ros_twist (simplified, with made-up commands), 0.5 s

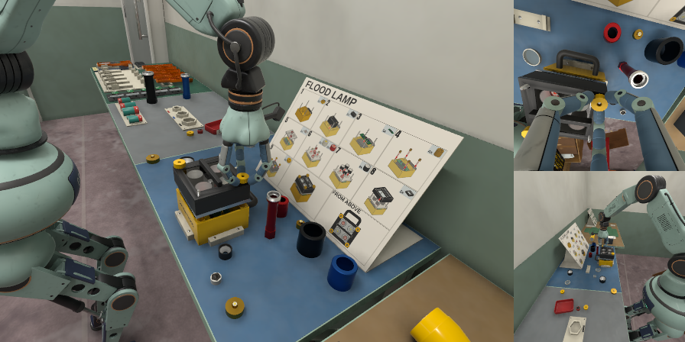R 366 -399 138, 0 0 -100, -32 -95 0, 19, tips 0 -18 146, 15 9 146, -16 9 146. Base. Camera 124 -820 459, 46 71 -53, 85 -52 5

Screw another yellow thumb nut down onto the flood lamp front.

twist: {linear: {x: 0.000, y: 0.000, z: 0.000}, angular: {x: 0.00, y: 0.00, z: -2.08}}
gripper: {position: 0.005}
thumb: {thumb_x: 0.000, thumb_y: 0.000, thumb_z: 0.000}
index: {index_x: 0.000, index_y: 0.000, index_z: 0.000}
middle: {middle_x: 0.000, middle_y: 0.000, middle_z: 0.000}
cmd_vel: {linear: {x: 0.000, y: 0.000}, angular: {z: 0.000}}
